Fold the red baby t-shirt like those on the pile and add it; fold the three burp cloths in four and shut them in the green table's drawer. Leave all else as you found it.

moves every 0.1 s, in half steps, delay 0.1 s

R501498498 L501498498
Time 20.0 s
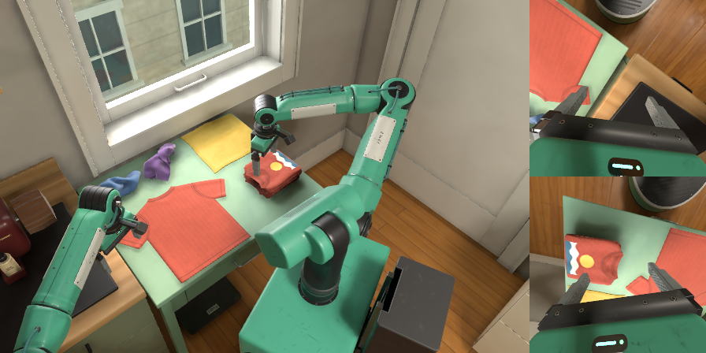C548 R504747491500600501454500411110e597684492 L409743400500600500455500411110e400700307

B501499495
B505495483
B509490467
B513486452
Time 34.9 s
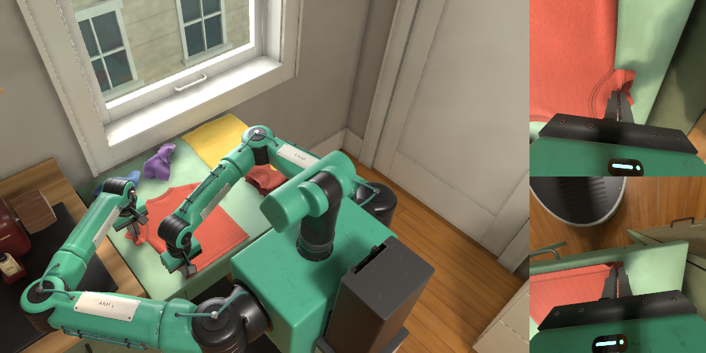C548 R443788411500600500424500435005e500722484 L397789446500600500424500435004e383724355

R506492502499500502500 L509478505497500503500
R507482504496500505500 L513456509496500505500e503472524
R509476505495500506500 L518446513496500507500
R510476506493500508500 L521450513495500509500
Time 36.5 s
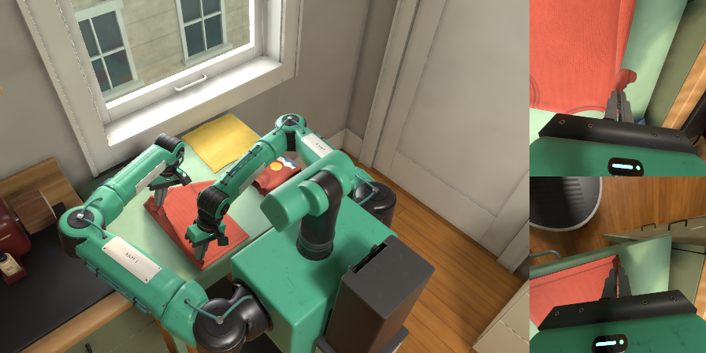C548 R453779420472593476429463440004e525727505 L418769464472593476429463440004e397705390

Re503506500 L500500497
hold
hold
hold
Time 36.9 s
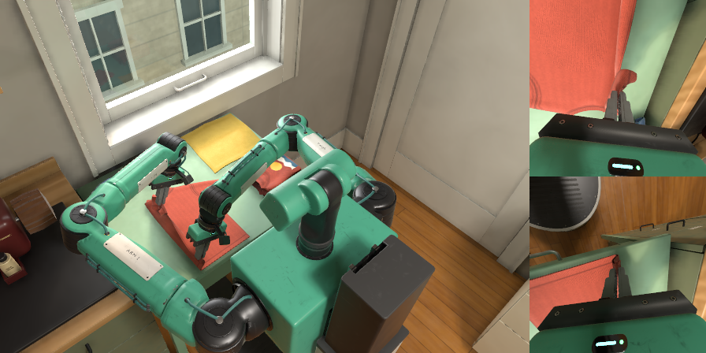C548 R453779420472593476429462440004e527727506 L418769464472593476429463440004e399703392

hold
L500498497
R500498497
hold
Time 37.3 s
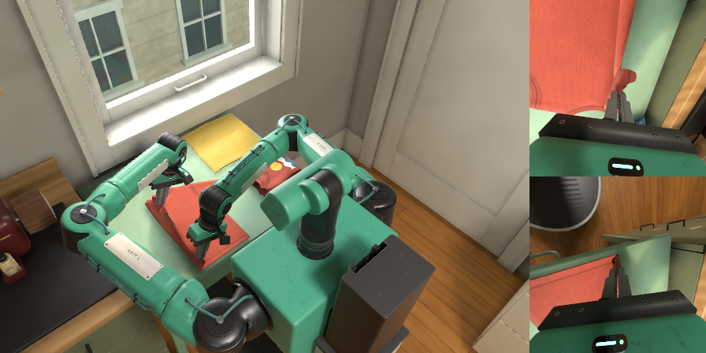C548 R453779420472593476429463440004e527727506 L418769464472593476429463440004e399703392

hold
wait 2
R506502502493500508500 L513506509493500508500e524494531
R509504505487500515500 L526516519487500515500e548480557
R512506508484500518500 L532518525484500518500e560476568
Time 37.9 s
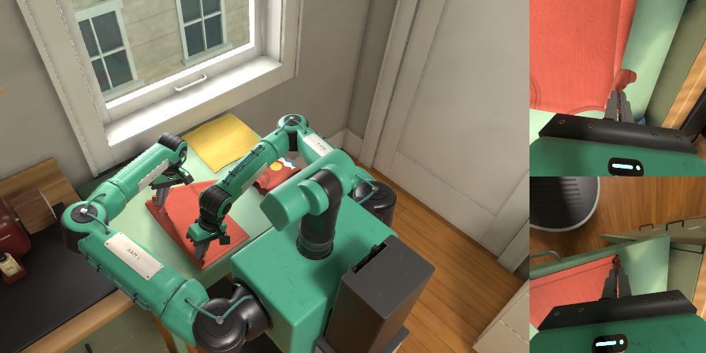C548 R453779420471592475430462440004e529729506 L418770464471593475430462440004e400702394

R509504505487500518500 L529516522487500518500e558482561
R506506502488500516500 L523518517488500516500e552496553
R504506501487500515500 L519520511487500515500
R504506501487500515500 L515520510488500514500
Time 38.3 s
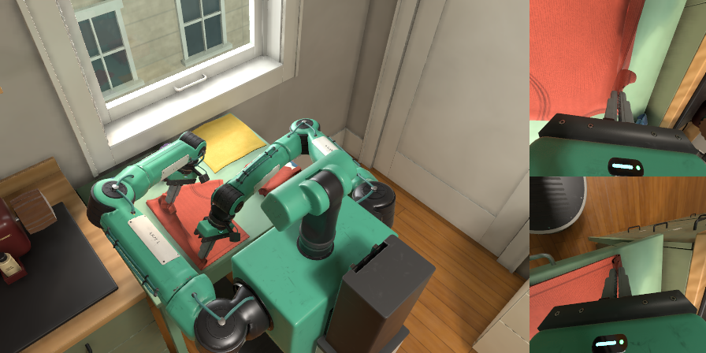C548 R455781422458584465436446445004e539736510 L424774469458584465436445446004e412698407

R504508501488500514500 L515520510488500514500e545512539
R504508501490500512500 L512520508491500513500e550502540
R503506500490500512500 L512520508491500513500e547508535
R503506500491500511500 L509518505491500511500
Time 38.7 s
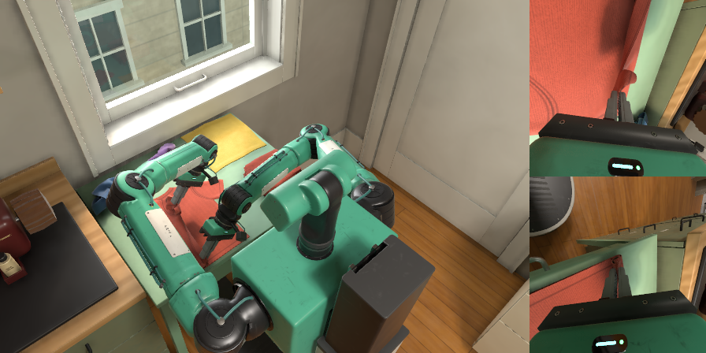C548 R456783422450576458442435451004e548743511 L427779472450576458443435451004e422700416

R501506498492500509500 L506520502492500509500
R501504498495500506500 L503512500495502506500
hold
hold
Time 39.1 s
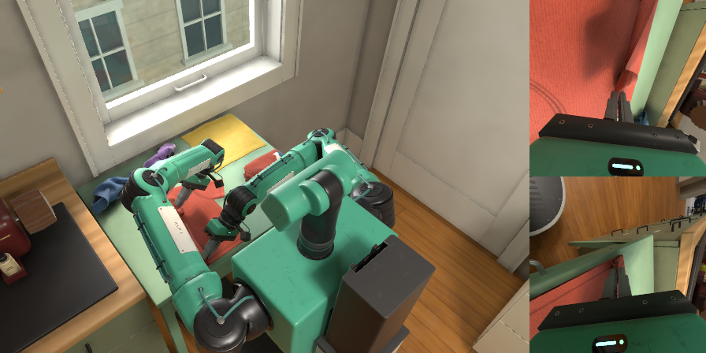C548 R456784423446570453447428455004e554747511 L429783473445569453447428455004e428704420

hold
R498498499
hold
L498498496
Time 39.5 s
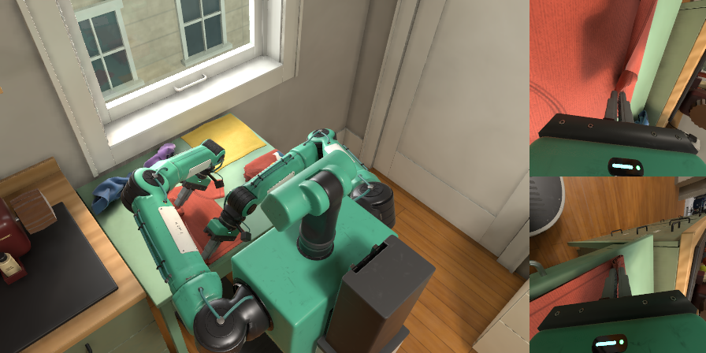C548 R456784423445570453447428455004e554747511 L429783473445569454447428455004e428703420

hold
hold
hold
R495500493 L492498493
R491500489e487500497 L486498488
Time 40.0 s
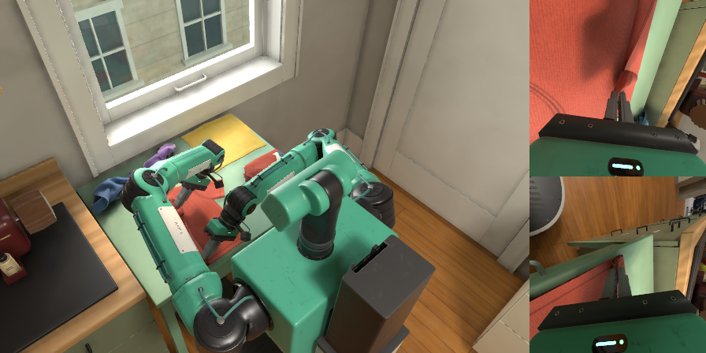C548 R456784423445570453447428455004e554747511 L429783473445569454447428455004e428703420

R489498488e484496497 L486498485
R489496488500500500513 L489498485500500500516
R491494489 L489494488
R492490491500500500518 L489488491500498500524
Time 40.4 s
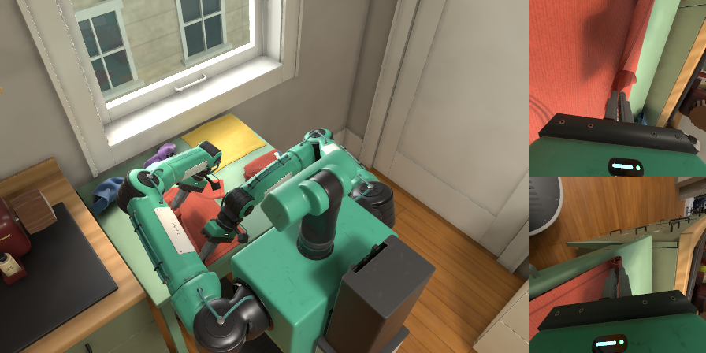C548 R454784421445570453447428455014e551747511 L426783470445569454447428456011e425702418

R492488491 L491484489
R492488491500500500513 L491484489500500500515
R494488492 L491486489
R495488493 L494486492503500500500
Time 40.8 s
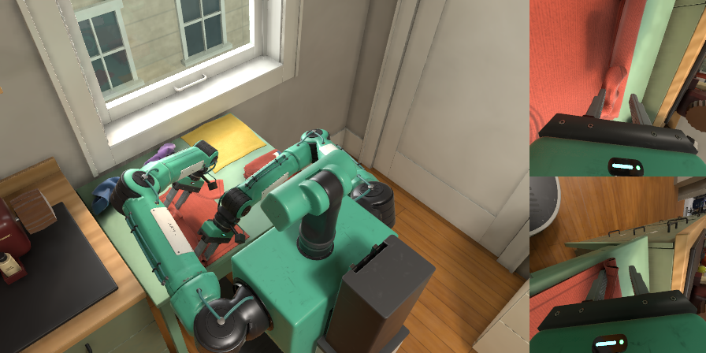C548 R452782419445569453447428455045e548747510 L424781469445569453447428455051e423700416

R504486501505500497500 L507486504504500495500
R515486510509500492500 L519484514508500491500
R522486514509500489500 L526484519509500489500
R524486515510500488500 L527484521510500488500
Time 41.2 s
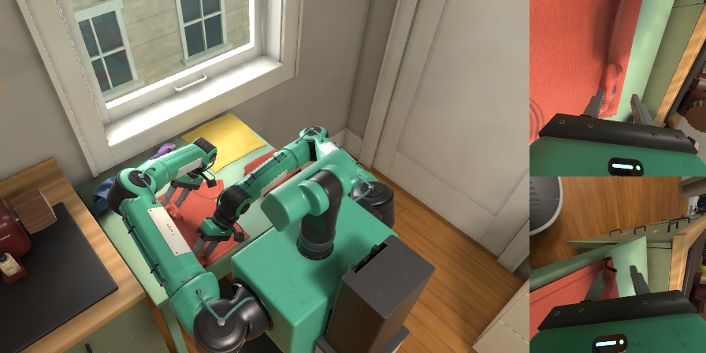C548 R453779420447572456445431453045e546743510 L425778470448573455445431453050e422698415

R523484517510500488500 L527484521510500488500
R521484515510500488500 L527484521509500489500
R521486515510500488500e498460509 L528484519509500489500
R521486515509500489500 L527484518510500488500
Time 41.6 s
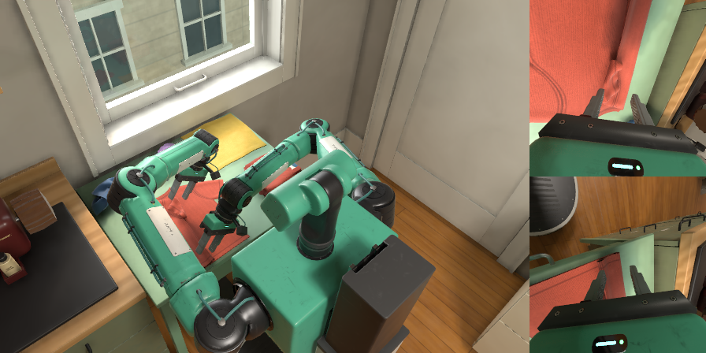C548 R458776424454580461439440448045e546736512 L430775475454580461439440448050e422697415

R521486515509500489500 L526484519510500488500
R519486514509500489500 L524486518509500489500
R513490509507500492500 L516492512
hold
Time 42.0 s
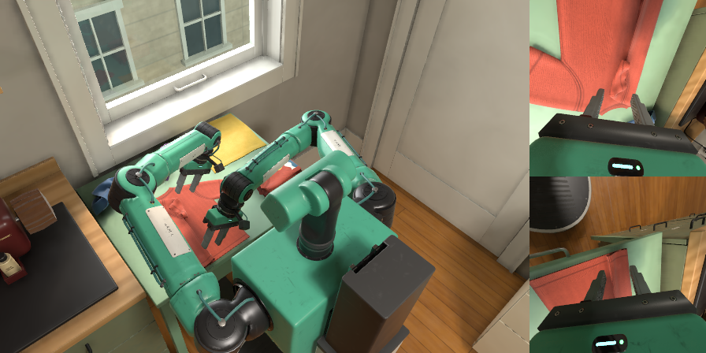C548 R462773428460586467435448445045e546729514 L436772479461586467434449444050e423696415

hold
hold
hold
hold
R498500496
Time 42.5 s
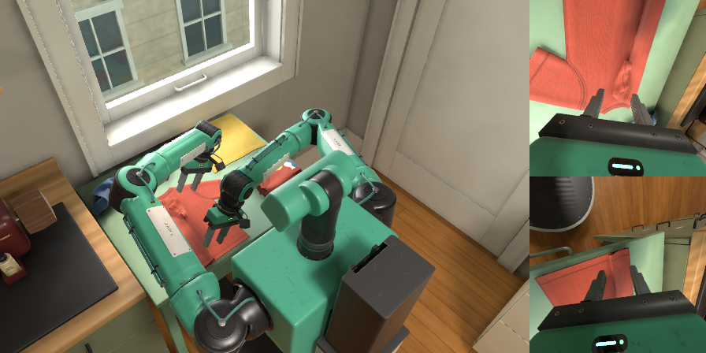C548 R463773428462586468434450444045e546728514 L437772480462586467434450444050e423696415

hold
hold
hold
R513498509508500491497 L482498484510500488492
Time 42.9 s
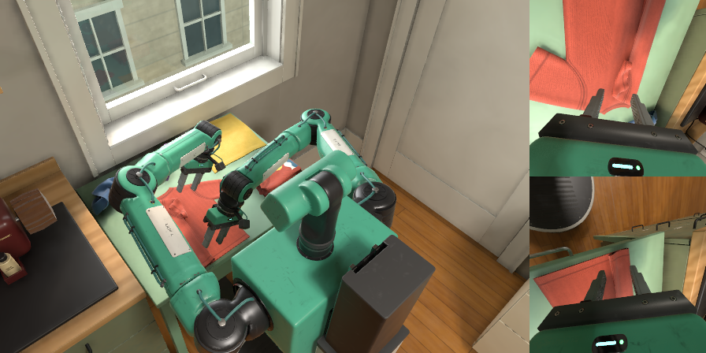C548 R463773428462586468434450444045e546728514 L437772480462586467434450444050e423696415

R526498519514500483500 L462500470520500477485
R526498522517500480500 L452502464524500473500
R526500522517500480496 L456508468522500474477e428504427
R526500522516500482500 L464510474518500479500e441508433
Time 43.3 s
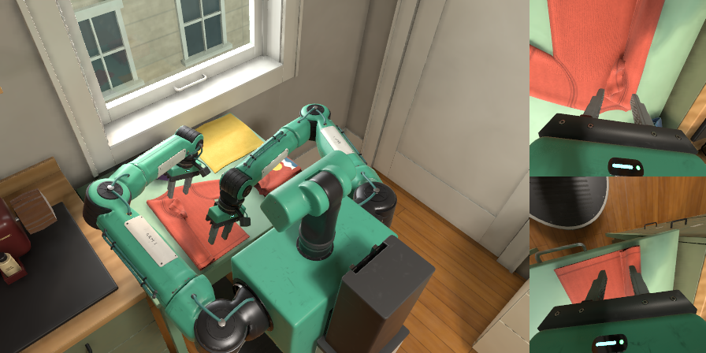C548 R467773432472593476429463440038e545723514 L429773474476595480428469439038e410696404

R527500521514500483497 L469510478517500480492
R526500519514500483500 L471512478516500482500
R523498517513500485500 L474512481513500485492
R521498518510500488500 L480514483510500488500
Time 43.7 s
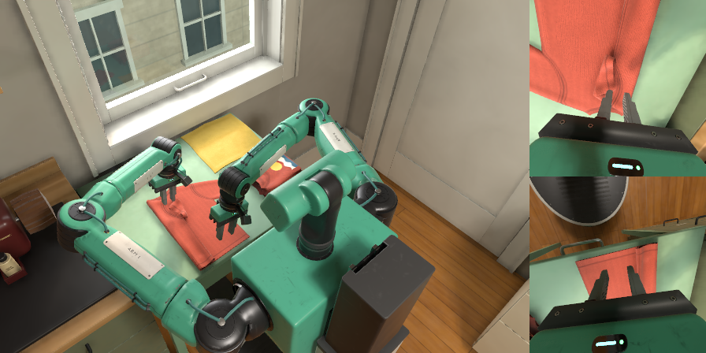C548 R472773436482597485426477437035e543718513 L423775470488599491424485436020e398698390

R523500517509500489495 L485518487509500489500
R521500515509500489500 L488526490508498491500
R519500514508500491500 L491532489507500492500
R516502512507500492500 L494534492505500494500
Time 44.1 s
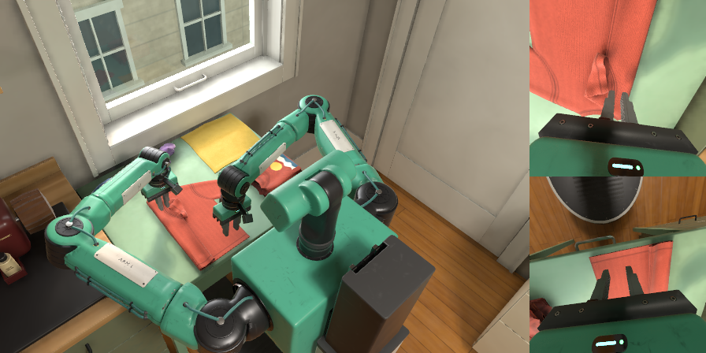C548 R477773441492599493424489436030e543714513 L419781467497600498424497435012e393703382

R516506512507500492500 L497530497
R515512510505500494500 L506518502501500498500
R515516510505500494500 L513506509
R515520510504500495500 L521500515
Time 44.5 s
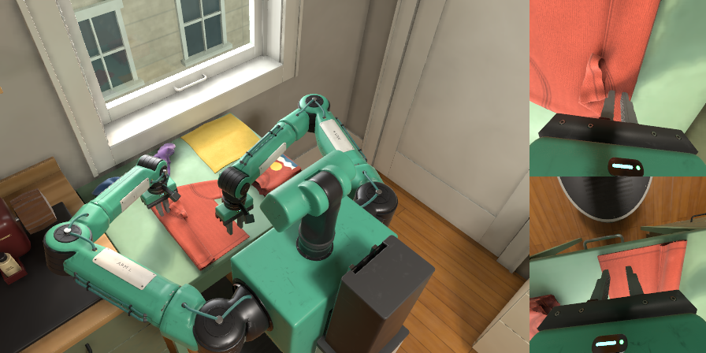C548 R480775443496600497424495436030e543714513 L418786467500600500424500435012e392707380

R513522509504500495500 L526500519
R512524508e504506501 L527500521
R510524506501500498500 L530498520
R507514504 L531498522
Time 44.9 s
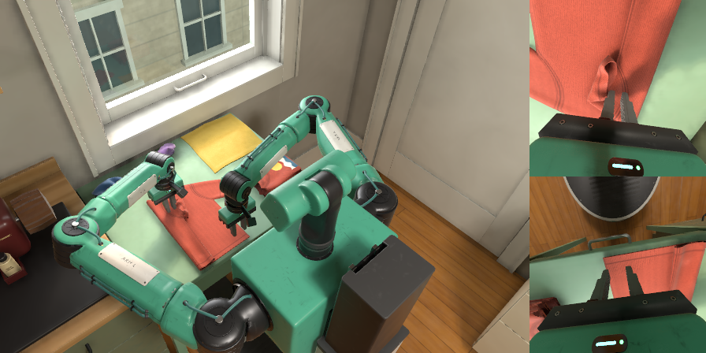C548 R482781445500600500424499435030e544715514 L424787472500600500424500435012e394708385

L534498524
L536498526
L536498526
L536498526e524502534
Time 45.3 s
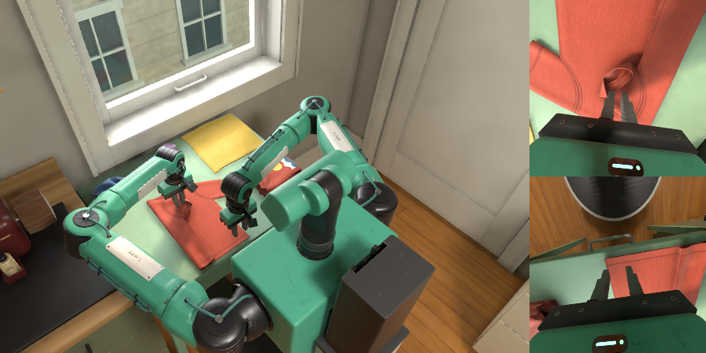C548 R483782446500600500424500435030e545716514 L431786477500600500424500435012e398708392

L536498526e527498536
L536498523
L533498520500500500505
L528492519500504500500
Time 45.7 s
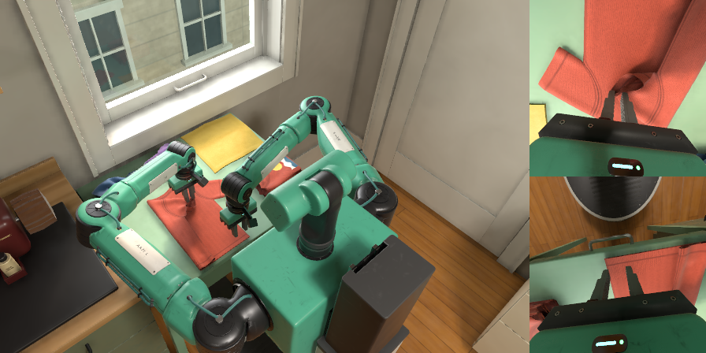C548 R483782446500600500424500435030e545716514 L439786483500600500424500435012e403708399

L530482518500508500508
L528470516500514500500
L527460515500520500505
L525452514501522498500
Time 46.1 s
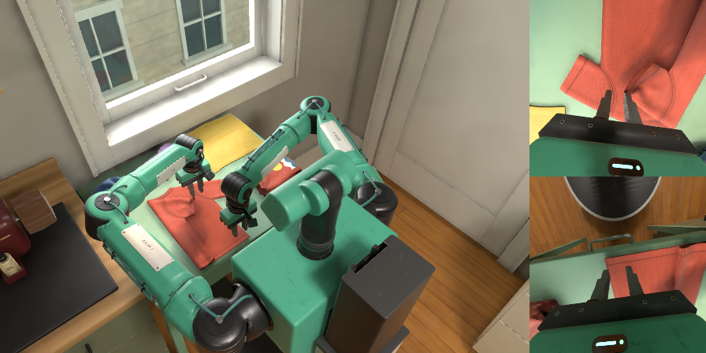C548 R483782446500600500424500435030e545716514 L445782487500600499419500442028e407707403

L522452514503522500500
L512466508502514501500
L506488500500506500500
hold
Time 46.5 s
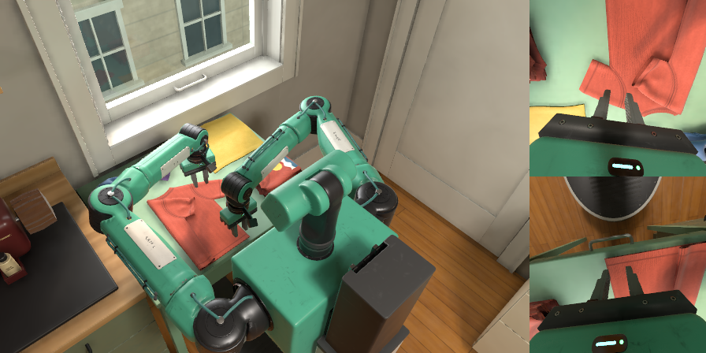C548 R483782446500600500424500435030e545716514 L448774490500600500412500452028e410703406

hold
R501502498500500500497 L516506509500514500500
R502504501 L533514520500526500500
R502506501 L539518523500530500500
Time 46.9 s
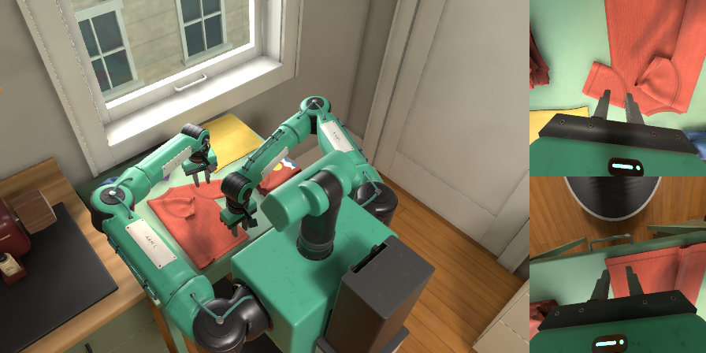C548 R483783446500600500424500435027e545716514 L451775491500600500409500459028e411704407

R502506501 L534518522500528500500
R501506498 L530516518502524501500
R501506498 L525516514502520501500
R501506498 L521518510500514500500
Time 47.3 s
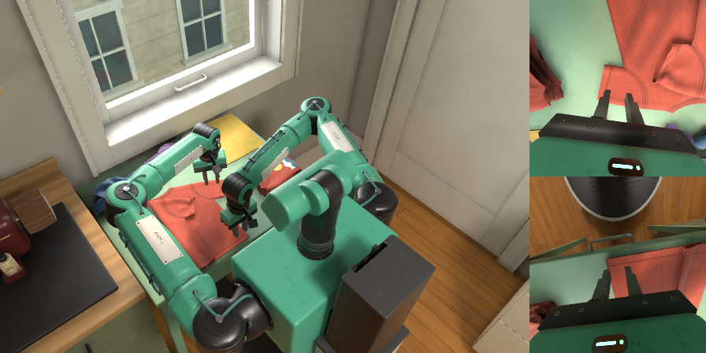C548 R483784446500600500424500435027e545717514 L458780496500600500402500478028e417707413

R501506498 L515516507500508500500
R500506497 L510516504
R500506497 L506518502
R500508497 L503518500
